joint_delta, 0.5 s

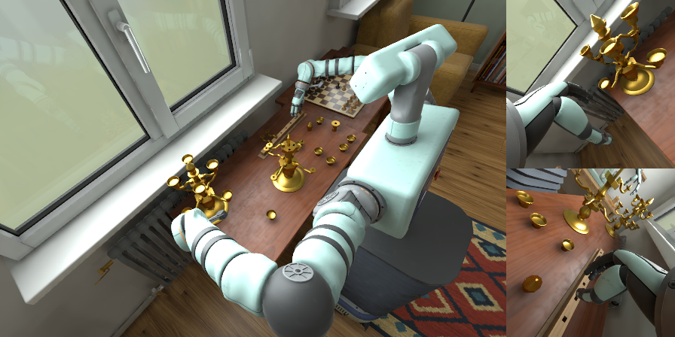R joints 67 67 -61 76 -81 82 77, 549 -277 108, 1 1 -100, -4 100 1, 26, tips 13 20 104, 20 59 105, 6 59 106. L joints 43 134 -54 121 123 -29 15, 414 475 254, -1 -1 -100, -100 0 1, 70, tips 12 2 105, 20 -80 105, 5 -80 105. Torso joints 199. Base. Camera 37 536 909, 46 -41 -79, -76 -64 -11

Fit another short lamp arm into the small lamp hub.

R505443480252512559356501t500499500i500501500m500500500 L500500499500500500499501t500501500i500500500m500500500 B500500500
